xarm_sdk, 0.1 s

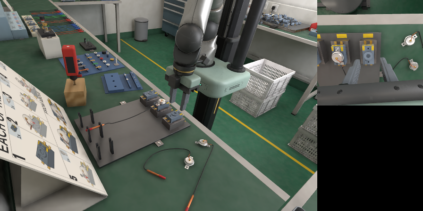R 373 236 107, 1 1 -100, -8 100 1, 42. Base. Camera 772 632 503, -50 -63 -60, -82 57 8
arm.set_servo_cartesian([372.8, 236.2, 106.7, 179.7, 0.7, -175.6])
arm.set_gripper_position(326)
base.move(0.0, 0.0, 0.0)

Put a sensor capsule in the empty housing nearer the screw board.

arm.set_servo_cartesian([372.2, 245.9, 106.6, 179.7, 0.4, -166.6])
